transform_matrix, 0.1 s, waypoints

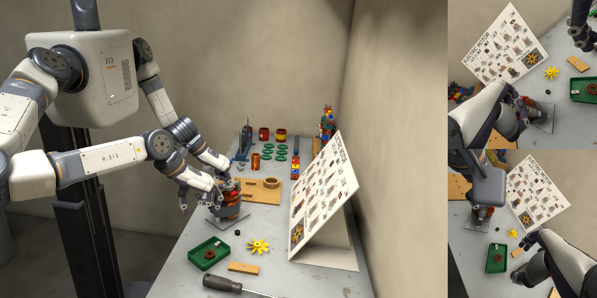R 438 -200 183, -2 -2 -100, 87 50 -3, 54, tips 15 12 124, 24 82 126, 6 81 126, -10 40 66, -21 39 59. L 440 -12 139, -1 7 -100, -99 -13 0, 0, tips 18 -35 106, 19 -54 108, 6 -45 63, -10 -42 56, -22 -42 51. Base. Camera 668 -846 644, -22 89 -39, 97 24 -1
right matrix: -0.498 0.867 -0.020 0.438 0.867 0.498 -0.024 -0.200 -0.011 -0.030 -0.999 0.183; gripper: 0.054; thumb: 0.015 0.012 0.124; index: 0.024 0.082 0.126; middle: 0.006 0.081 0.126; ring: -0.010 0.040 0.066; little: -0.021 0.039 0.059
left matrix: 0.128 -0.992 -0.008 0.440 -0.989 -0.129 0.068 -0.012 -0.068 -0.001 -0.998 0.139; gripper: 0.000; thumb: 0.018 -0.035 0.106; index: 0.019 -0.054 0.108; middle: 0.006 -0.045 0.063; ring: -0.010 -0.042 0.056; little: -0.022 -0.042 0.051
base: 0.000 0.000 0.000

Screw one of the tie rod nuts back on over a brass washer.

right matrix: -0.499 0.867 -0.020 0.438 0.867 0.498 -0.024 -0.200 -0.011 -0.030 -0.999 0.183; gripper: 0.055; thumb: 0.015 0.013 0.124; middle: 0.006 0.083 0.126
left matrix: 0.128 -0.992 -0.008 0.440 -0.989 -0.129 0.068 -0.013 -0.068 -0.001 -0.998 0.139; thumb: 0.018 -0.034 0.107; index: 0.019 -0.055 0.108
